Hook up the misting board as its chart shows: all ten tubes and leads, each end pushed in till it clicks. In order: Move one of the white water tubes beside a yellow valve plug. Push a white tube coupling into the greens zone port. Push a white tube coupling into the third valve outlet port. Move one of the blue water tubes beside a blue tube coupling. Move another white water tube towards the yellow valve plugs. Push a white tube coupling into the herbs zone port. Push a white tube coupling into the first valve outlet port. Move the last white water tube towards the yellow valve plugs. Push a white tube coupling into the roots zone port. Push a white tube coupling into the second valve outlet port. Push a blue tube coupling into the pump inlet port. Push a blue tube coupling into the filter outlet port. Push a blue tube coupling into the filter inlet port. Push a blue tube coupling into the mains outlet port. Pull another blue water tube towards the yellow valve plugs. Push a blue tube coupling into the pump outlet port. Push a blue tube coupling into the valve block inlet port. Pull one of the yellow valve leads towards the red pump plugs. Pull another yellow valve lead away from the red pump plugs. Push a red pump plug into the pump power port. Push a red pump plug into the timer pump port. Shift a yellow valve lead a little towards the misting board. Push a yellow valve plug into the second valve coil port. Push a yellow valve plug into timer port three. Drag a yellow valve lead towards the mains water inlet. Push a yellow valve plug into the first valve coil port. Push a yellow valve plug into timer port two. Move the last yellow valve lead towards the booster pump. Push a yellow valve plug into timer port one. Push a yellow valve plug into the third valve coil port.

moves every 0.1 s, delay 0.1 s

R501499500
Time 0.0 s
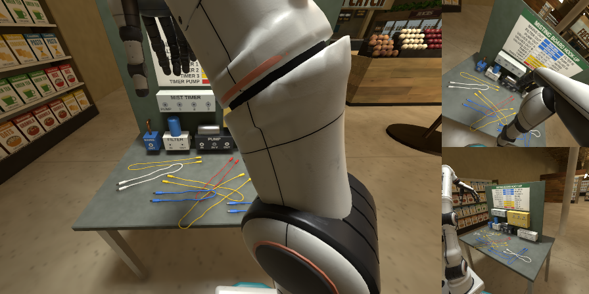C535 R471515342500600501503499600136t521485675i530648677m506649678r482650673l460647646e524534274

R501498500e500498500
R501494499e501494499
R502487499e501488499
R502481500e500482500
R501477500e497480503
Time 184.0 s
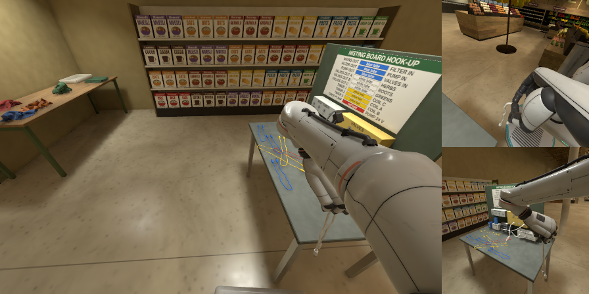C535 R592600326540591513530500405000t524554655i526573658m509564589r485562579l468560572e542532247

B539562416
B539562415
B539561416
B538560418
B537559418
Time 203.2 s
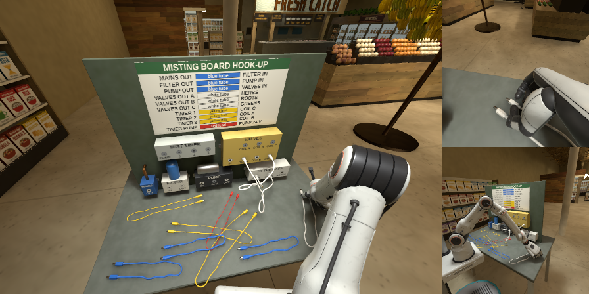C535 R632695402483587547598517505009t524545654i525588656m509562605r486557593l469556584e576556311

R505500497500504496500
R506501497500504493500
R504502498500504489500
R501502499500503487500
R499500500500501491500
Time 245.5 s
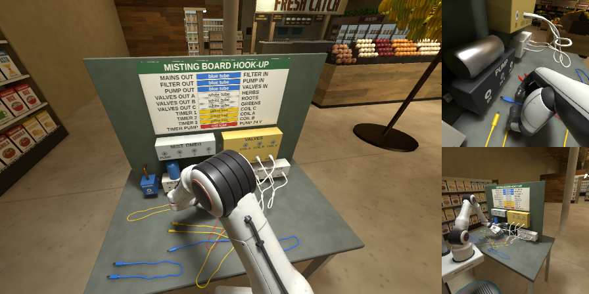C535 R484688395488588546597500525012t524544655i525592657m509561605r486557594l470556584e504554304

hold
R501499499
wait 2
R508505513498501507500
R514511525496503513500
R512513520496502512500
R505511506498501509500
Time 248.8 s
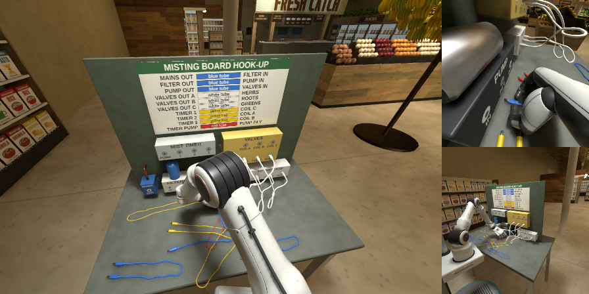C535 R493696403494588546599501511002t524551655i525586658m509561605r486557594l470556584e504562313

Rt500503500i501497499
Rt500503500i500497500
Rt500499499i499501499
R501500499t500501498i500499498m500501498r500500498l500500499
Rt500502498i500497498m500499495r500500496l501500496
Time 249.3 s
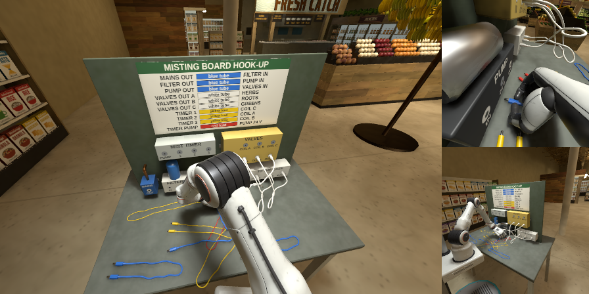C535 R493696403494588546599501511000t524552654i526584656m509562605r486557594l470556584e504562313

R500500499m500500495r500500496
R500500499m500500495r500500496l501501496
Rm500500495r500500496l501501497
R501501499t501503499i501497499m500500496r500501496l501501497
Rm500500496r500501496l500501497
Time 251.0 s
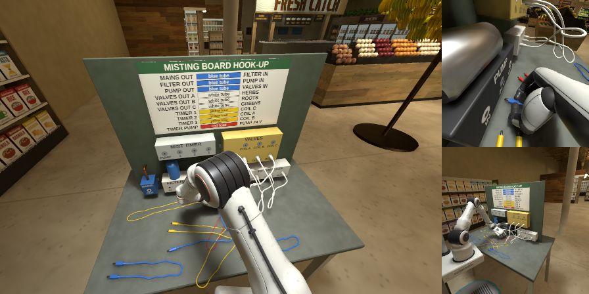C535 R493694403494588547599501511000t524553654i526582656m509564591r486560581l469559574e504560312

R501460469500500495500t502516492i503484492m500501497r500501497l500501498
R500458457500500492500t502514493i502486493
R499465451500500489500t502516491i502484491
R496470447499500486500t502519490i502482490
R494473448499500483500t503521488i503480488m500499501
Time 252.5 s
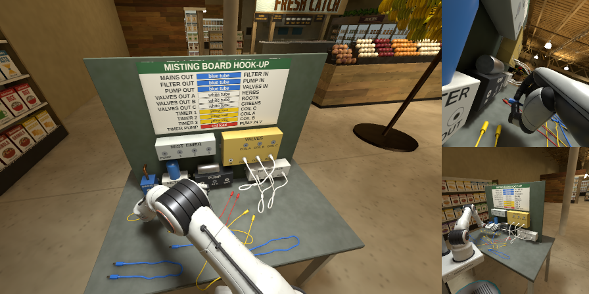C535 R479676392553572544575436514000t524554654i526581656m509564589r486561579l468560572e481582309

R500500501
Rt504518490i503483490m500501499r499501499
Rt504514493i503487493m500501498r499501498l500501499
R499499504501500501500t503509495i502491495
R497500513501501502500l501500500
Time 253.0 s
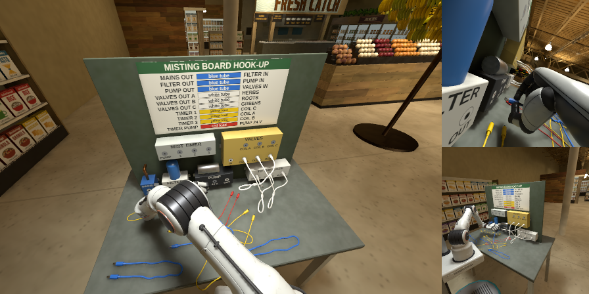C535 R479676394553572545575435514000t525554654i526581656m509565587r485562578l468561571e481582309

R497500518m500500501r500500501l501499501
R498499515t502511495i502490495
R500499509t502513494i502488494
R500499505t502515493i502487493
R499499504
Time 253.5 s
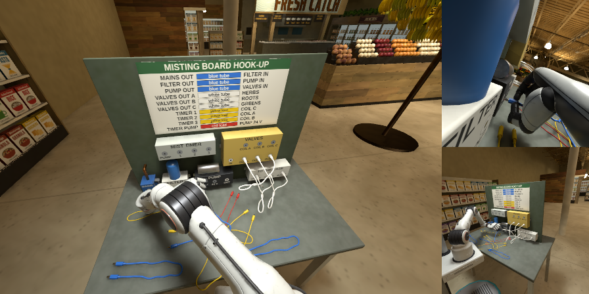C535 R478677401553572545576436513000t525553654i526581656m509565588r485562579l468560572e481587312

R499499503m500499501
R500499502t502512494i502488494
Rt502513494
R501499501t503515492i503486492
Rt503518491i503484491
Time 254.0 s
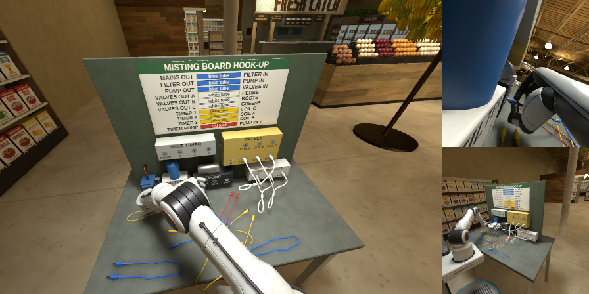C535 R477677402552572545576436513000t524554654i526581656m509564589r485562579l468560572e481587313

Rt504520489i504482489
R500499502500501500500t504522488i504480488
R499499505
R498499507501502500500i502479487
R499499508501503500500
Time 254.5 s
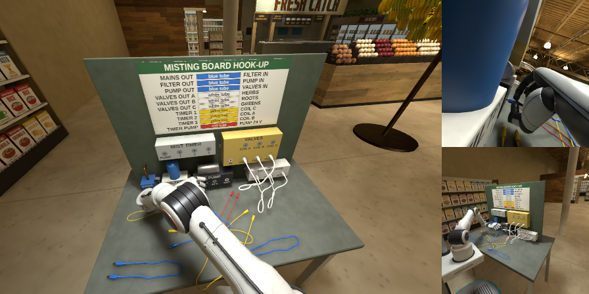C535 R477677403553572545576436512000t525554654i528582656m509564589r485562579l468560572e480590314

R498499509501502500500
R498499510502502501500
R498499510
R499499510501500500500
R500498507
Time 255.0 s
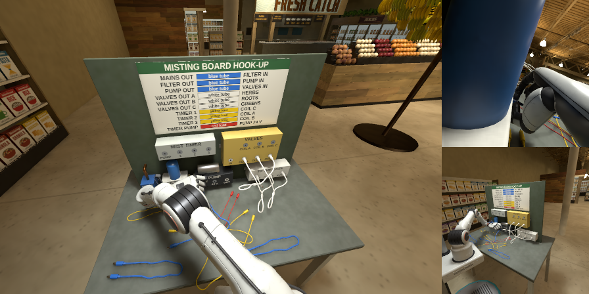C535 R476677406555571544577437506000t522555654i528582657m509564589r485562579l468560572e480594316

R499498507
hold
hold
R500499503
R500499500500500500500t504515492i501483491
R500499499t501505497i500494497
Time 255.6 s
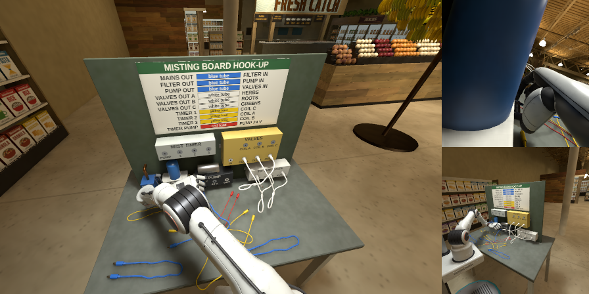C535 R476677406554571545577437506000t522555654i528582657m509564589r485562579l468560572e480593315

Rt500499500i500501500
R500499500500500500500
Rt500498500i500502500
Rt500497500i500502500
Rt500493500i499505499m500499503r500499502l500499502
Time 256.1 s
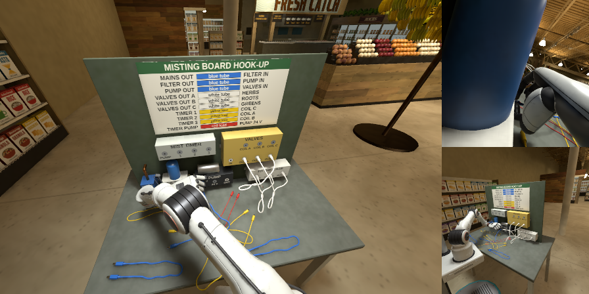C535 R476677405555571544578437506001t522552654i528585657m509564589r485562579l468560572e480593315

Rt502492501i499506500m500499508r500500505l502496504
Ri497504500m500498510r500499506l501498505
Ri498500500m500499510r500497509l501498508
Rt501499500m500500507r500497507
R501499499m500500505r500499503l501499506
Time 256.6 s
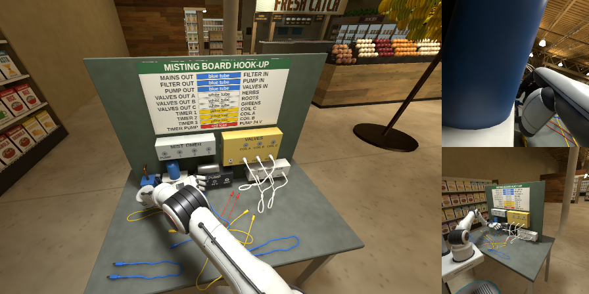C535 R476677405555571544577437506010t524544655i525590657m509561603r486558590l469556581e480593315

Rr500500503l501500502
Ri499500500l501500502
Rr500499502
R501499498t500497500i499503500r500499502
R501498493t500496500r500499501
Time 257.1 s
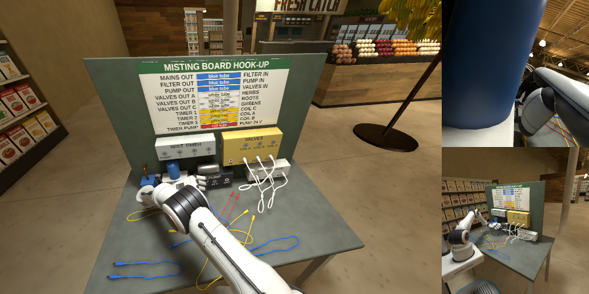C535 R476677405555571544577437506011t524544654i525591657m509561605r486557593l470556584e480593315

R501496487
R501494480i500501500
R501494473499499500500
R499494468494493497500
R498493467488487493500
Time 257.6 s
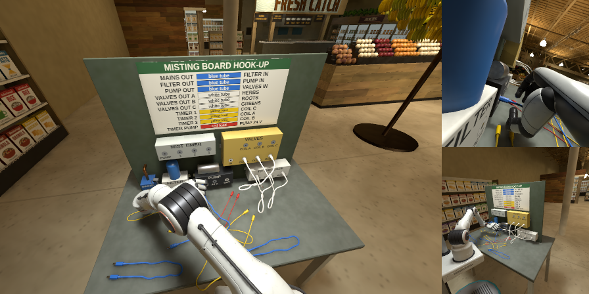C535 R476675394553572545576436512016t524540654i524593657m509561605r486557594l470556584e480584309

R497494471484483492500
R497496477483481493500
R498497480482480494500
R498497482482480495500
R497497482482480497500
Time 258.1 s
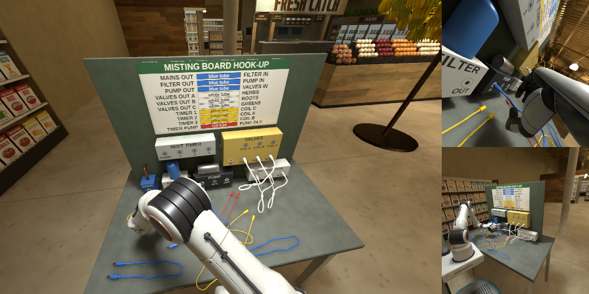C535 R474674381548578540554438557016t524540654i524593657m509561605r486557594l470556584e485565297

R497498482482480499500
R497498482482480500500
R497499481482480501500
R497499481482479503500
R497499482482479505500
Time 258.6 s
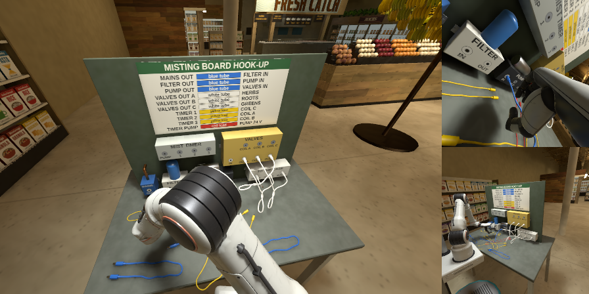C535 R471674371535589529523462590016t524540654i524593657m509561605r486557594l470556584e500548287

R497500482483480506500
R496501482484479507500
R496501482484479509500
R496501481484479510500
R496502481485479511500
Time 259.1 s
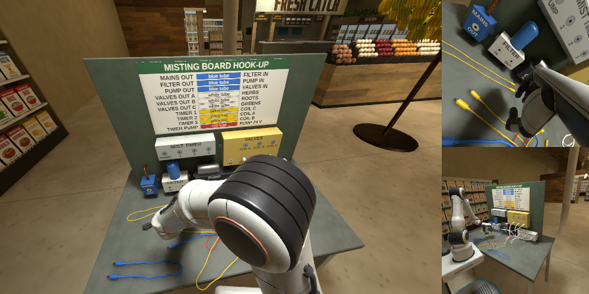C535 R467676360516598511487491599016t524540654i524593657m509561605r486557594l470556584e519537279

R495503481486479512500
R495504482487480513500
R496505482488480514500
R496507482488480515500
R495508482489480516500
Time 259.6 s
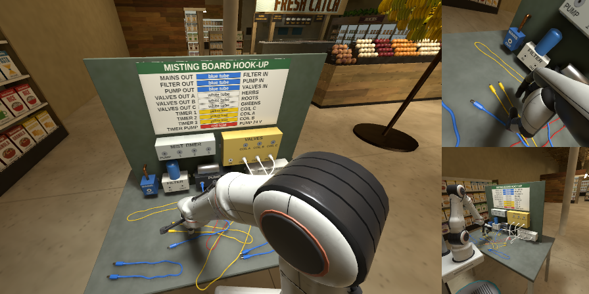C535 R463680348494599489449507586016t524540654i524593657m509561605r486557594l470556584e529534279

R495509484490481517500
R495509486491483518500
R496511487491485517500
R497511490492488515500
R497512492494492510500
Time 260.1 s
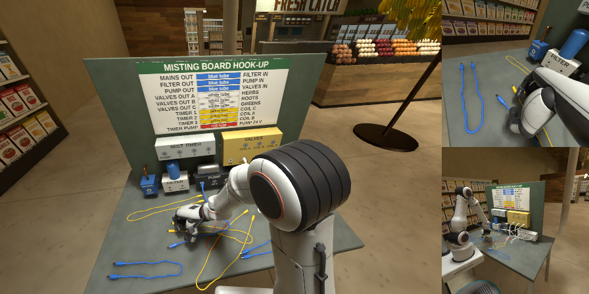C535 R459685338474591469424500565016t524540654i524593657m509561605r486557594l470556584e527540294

R497511494496495506500
R498507497
hold
hold
hold
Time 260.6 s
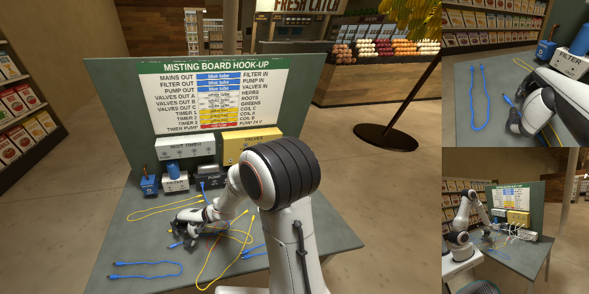C535 R458688336471589464421499561016t524540654i524593657m509561605r486557594l470556584e525543299

hold
R496501498499506500500t500504500i500497500
R491503496499511500500t500504499i500497499
R488504494500513500500t501510497i501491496m500501497r500501497l500500497
R488504494501513500500t501500500i500498499m500501500r500501500l501500500
R489505494500513500500t501505499i501494498m500500498r500500498l500500499
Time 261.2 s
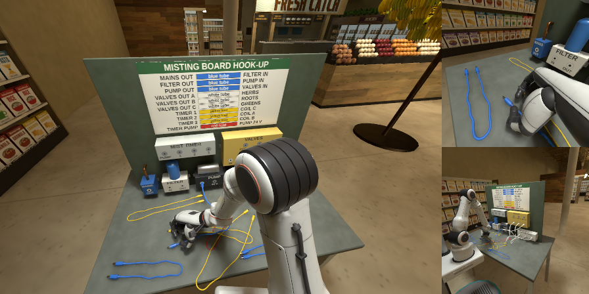C535 R453689335465588468431499573006t525547653i525587654m509562603r486558592l470556583e522542296

R490508494500512500500t499497502i499502502m500500502r500499502l500500502
R495511496500508500500
R499512498
R501510500t500498500
R501508500
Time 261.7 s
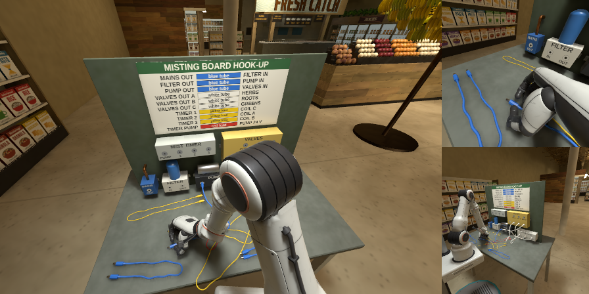C535 R449695334461588473442500582009t524545655i525589656m509562605r486557594l469556585e517545298

hold
hold
hold
R501500499
hold
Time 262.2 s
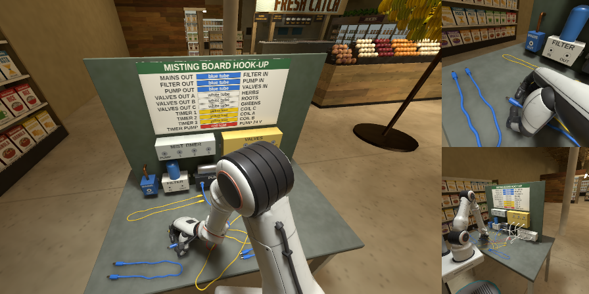C535 R449696334461588473442500582010t524544654i525589656m509562605r486557594l469556585e516545299

Rt500504500i500497500
Rt500506500i500495500
Ri501495500
Ri501495500
Rt500502500i501495500
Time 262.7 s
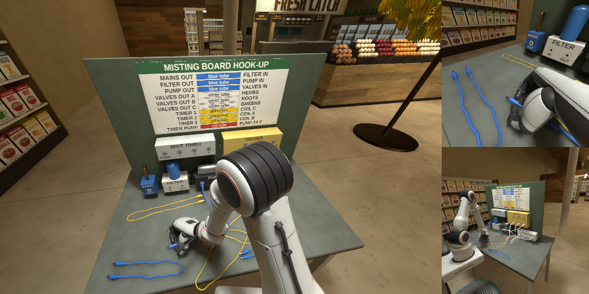C535 R449696334461588473442500582002t524549654i525584657m509562605r486557594l469556585e516545299

Rt500498500i500499500
Rt501500499i500498498m500500499r500501498l501500499
R501500500t501503498i500497497m500500495r500500496l501501496
R501501500r500500496
Rt500504499i500496499m500500495r500500496l501501496
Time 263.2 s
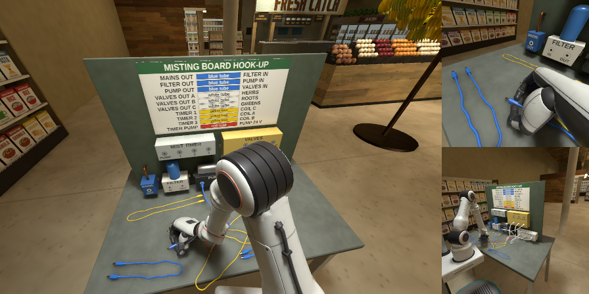C535 R449697334461588473442500582001t525549654i526581655m509562602r486557591l470556582e516546299

R500500499m500500496r500500496l501501497
R500501499m500500496r500501496l501501497
Rm500500496r500501496l500501497
R501500499m500500496r500501496l500500497
Rm500500496r500501496l500501497
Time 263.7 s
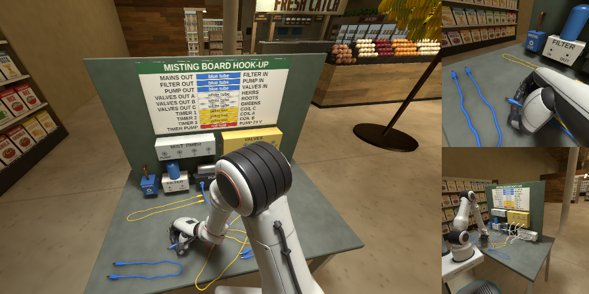C535 R449697334461588473442499582000t525550654i526581656m509562595r486558585l470558577e516546299

Rm500501496r499501496l500501497
hold
Rm500502498r499502498l500501498
hold
R501499500t500505498i501495498m500500501r500502500l501500500
R501498499t501512495i502489494m500499503r500500502l501499502
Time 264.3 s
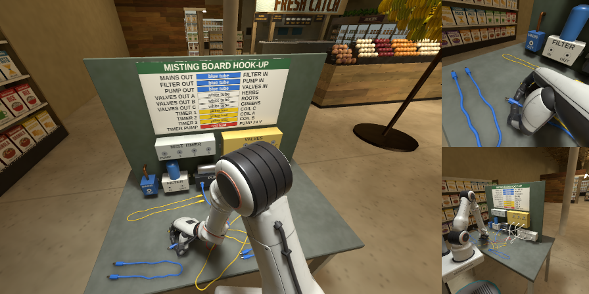C535 R449697334461588473442500582001t525550654i526581656m509564589r485560580l469560572e516545299

R501497499t502520490i504482489m500499502
R501492499t503521490i504480488m500500499r500501500l500499500
R501485501500501500500t503521490i504479488r500501498l500500499
R502475508499507498500m500501498
R502467515497513495500t504521489l500501499
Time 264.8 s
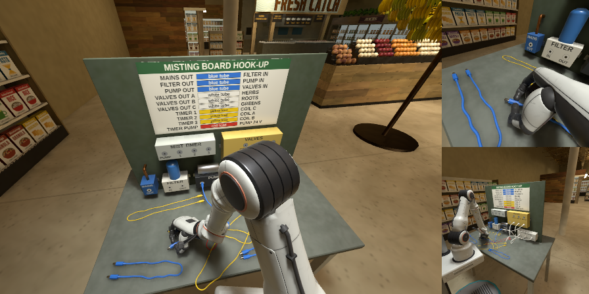C535 R449692334461588474444500583000t524552654i527580656m509563590r486561580l469559573e520541293

R502471520494518492500i503479487
R501480522493521490500
R501489518495518491500
R501493512497512494500
R502495508497509495500
